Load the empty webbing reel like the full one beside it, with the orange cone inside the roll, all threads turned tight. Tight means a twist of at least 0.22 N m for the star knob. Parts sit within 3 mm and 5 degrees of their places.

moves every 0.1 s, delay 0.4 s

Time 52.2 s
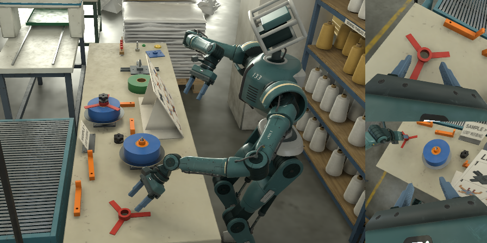C532 R516718639457579456429501571066e519689734 L465776532436572473462500592072e572724532

L495507497
L498503499
hold
hold
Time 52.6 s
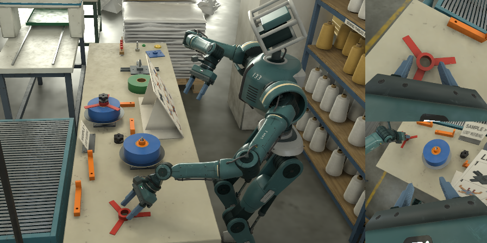C532 R516718639457579456429501571066e519689734 L457785528436572473462500592064e565728537

hold
L500499500500499500475
hold
hold
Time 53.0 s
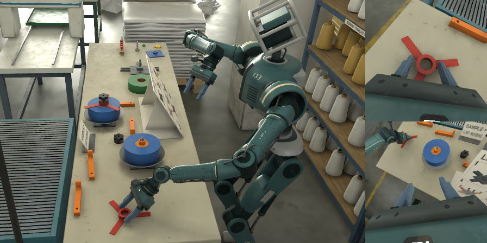C532 R516718639457579456429501571066e519689734 L456787527435571473462500592064e564729539

hold
hold
hold
L500496500
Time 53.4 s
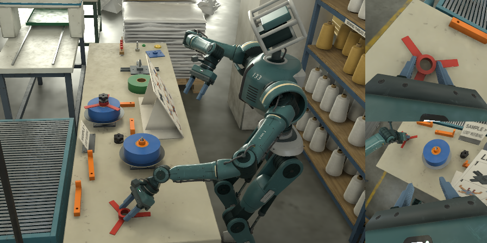C532 R516718639457579456429501571066e519689734 L456787527436572473461500592048e564729539

L500488500500501500500
L500478506500503500500e503488492
L501469517500506500500
L502465529499510500500
L502466539499513499500
L502468545499515499500
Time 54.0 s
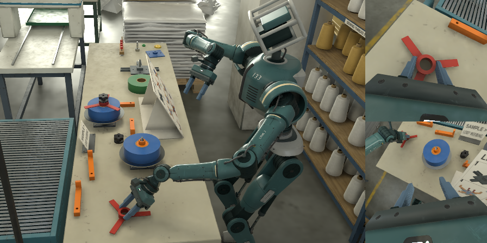C532 R516718639457579456429501571066e519689734 L456785527436571473462500592047e564728538

L503468546500516500500
L504469546501517500500
L503468546501517500500
L503469547501517500500
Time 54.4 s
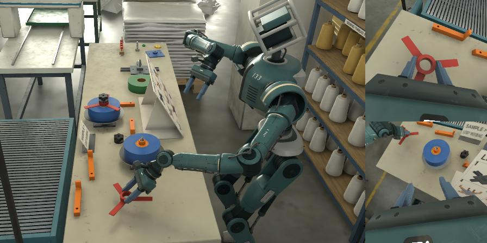C532 R516718639457579456429501571066e519690734 L457771539433572481474501597047e567722534

L503469548501517501500e494489501
L504472548501518500500e493489502
L504475548502518500500e491492504
L505480550502518500500e488496507
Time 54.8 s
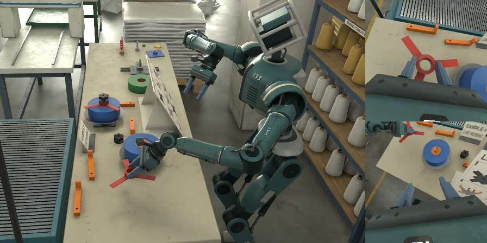C532 R516718639457579456429501571066e519690734 L459758558431572498498501600047e567718532

L505485550501518500500e486497509
L505492550500518500500e484498511
L505502549500518500500
L505510545500516500500
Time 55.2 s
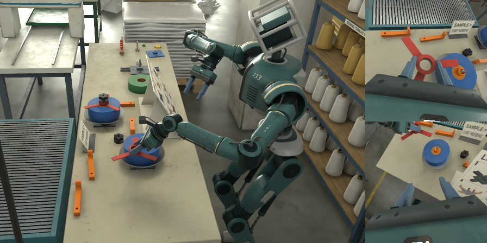C532 R516718639457579456429501571066e519689734 L461747576432572515521500598047e564714534

L504515537500513500500
L503515526500509501500
L502513516500505501500
L501508508500503500500
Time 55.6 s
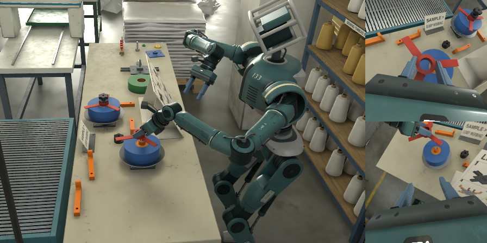C532 R516718639457579456429501571066e519690734 L463742598439572533546499589047e558713538

L501504504500502500500
hold
L500500501
L500500500
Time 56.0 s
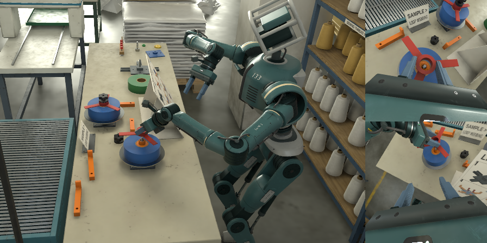C532 R516718639457579456429501571066e519689734 L465748612445572543561499579047e555717542

hold
hold
hold
L499506499499500501500
L498513497
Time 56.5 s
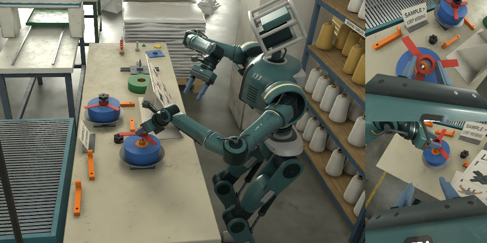C532 R516718639457579456429501571066e519689734 L466750614446572544563499578047e554718543

L499517498
L500516499
L500515500
L500512500
L500510500
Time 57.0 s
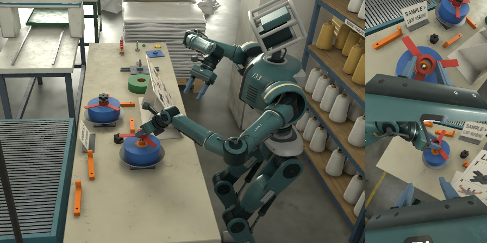C532 R516718639457579456429501571066e519689734 L465753613445572543563501578047e555719543

L500510500
L500507500
hold
hold
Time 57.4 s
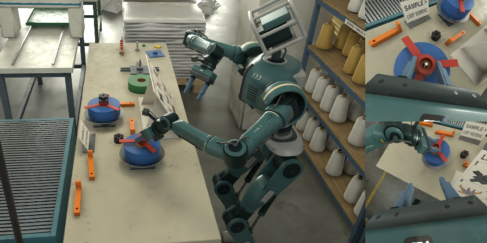C532 R516718639457579456429501571066e519689734 L465759613445572543563501578047e555722543

L500501499500500500513
hold
hold
hold
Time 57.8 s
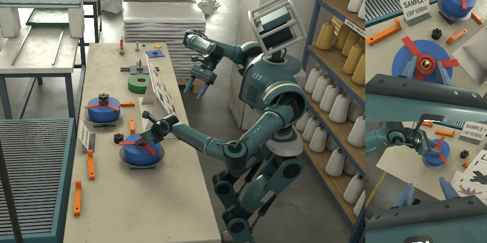C532 R516718639457579456429501571066e519689734 L465762613445571544563500578047e555723544

R500497500 L501496500
R500492500 L503489498
R500485500 L506479496
R500480500 L508470494
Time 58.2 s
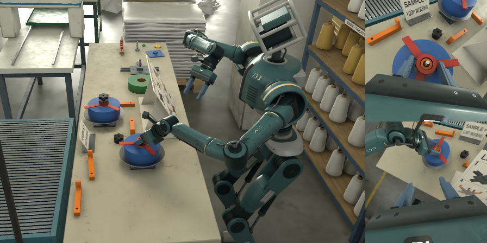C532 R516718639457579456429501571066e519690734 L465762613445571544563500578060e556723543

R500481500 L508466495500500500512
R500486500 L505466497
R500491500 L502471499
L500479500
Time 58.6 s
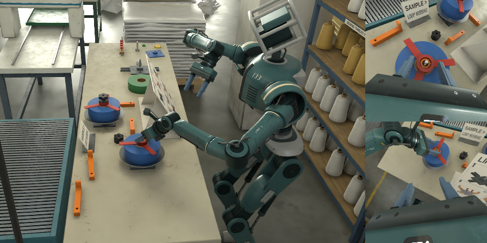C532 R516713639457579456429501571066e519688733 L467756611445571544563500578060e556721542

R500499500 L500488500
hold
hold
hold
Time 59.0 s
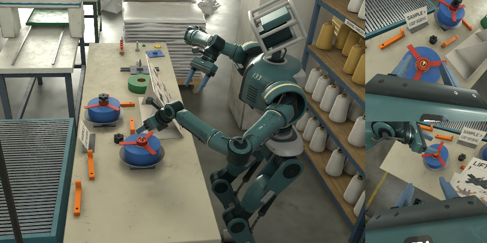C532 R516708639457579456429501571066e520684733 L469742610445571544563500578072e557715540

B503498500
B511492500
B523484500
B533476499
B540471499
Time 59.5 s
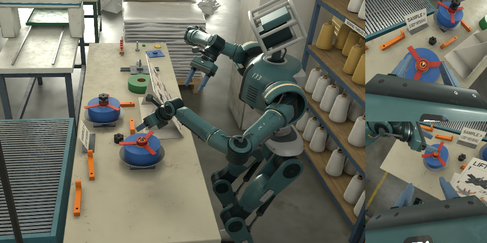C532 R516708639457579456429501571066e520684733 L469740610445571544563500578072e557714540

B542470499
B540471500
B533476500
L501499500 B523483500
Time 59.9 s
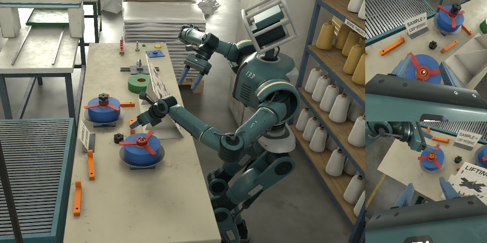C532 R507708644457579456429501571066e511684738 L460740615445571544563500578072e547714544

B512492500
hold
hold
hold
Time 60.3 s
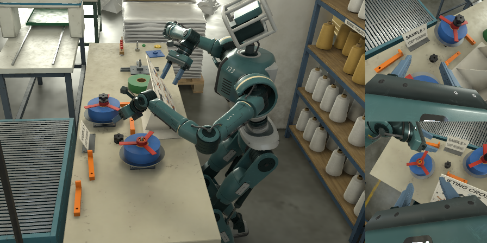C532 R488708654457579456429501571066e492684748 L441741625446572544563500578072e529714554

hold
hold
hold
L500504503499499498500
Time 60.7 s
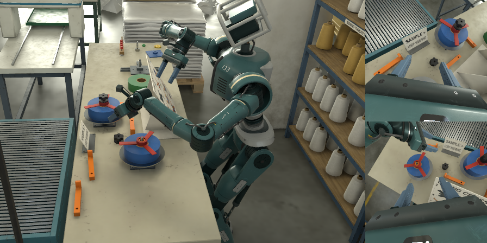C532 R485708655457579456429501571066e489684749 L438740627445571544563500578072e526714556

L500510507498498495500
L499518513496497492500
L499524518495496489500
L499528521494495487500
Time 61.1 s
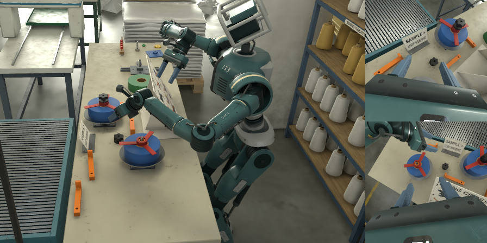C532 R486708656457579456429501571066e489684749 L438740627445571544563500578072e526714556

L500530522493494485500
L500531522492494485500
L499530522492494486500
L500530521492493487500
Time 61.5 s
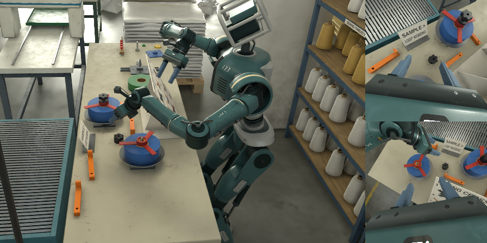C532 R485708656457579456429501571066e489684749 L438747632452579537559498581072e520714562

L500528521492493487500
L500524518492495489500
L500519515494496491500
L500513509496497494500
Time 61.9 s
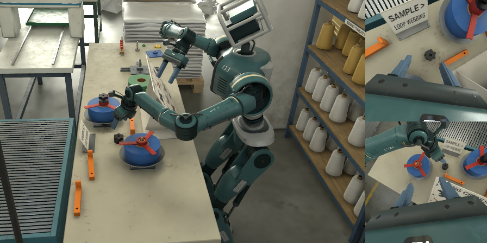C532 R485708656457579456429501571066e489684749 L438760641467591524551496586072e510715576

L500508506498498497500
L500504503499499499500
L500503501499499499500
L500501501
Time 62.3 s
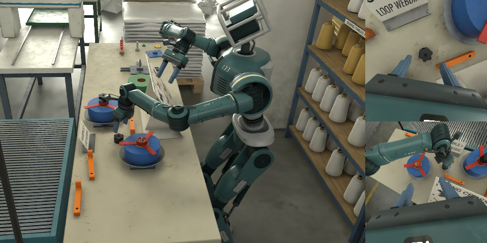C532 R485708656457579456429501571066e489684749 L438770649481598510543499590072e504716592

hold
hold
hold
hold
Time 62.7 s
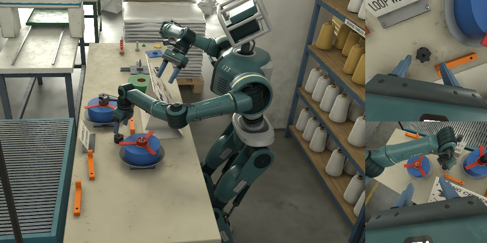C532 R485708656457579456429501571066e489684749 L438773650484598507541500591072e503716596

L499508496500500500492
L497516493
L495525495
L494529500
L496526501
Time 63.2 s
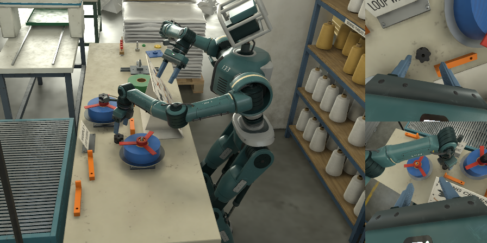C532 R485708656457579456429501571066e489684749 L438773650484598507541500591072e503716596

L497517501
L499509500
hold
hold
